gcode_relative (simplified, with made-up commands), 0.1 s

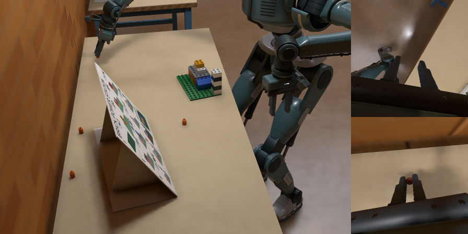R 541 -549 48, 40 -15 -90, -35 -94 0, 14. L 371 379 167, 0 0 -100, 95 -31 0, 39. Base. Camera 1271 1176 977, -45 -69 -58, -82 57 -4

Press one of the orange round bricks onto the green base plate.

T1 G91 G1 X-5.3 Y9.8 Z7.6 A0.2 B0.4 C1.7 S8.5
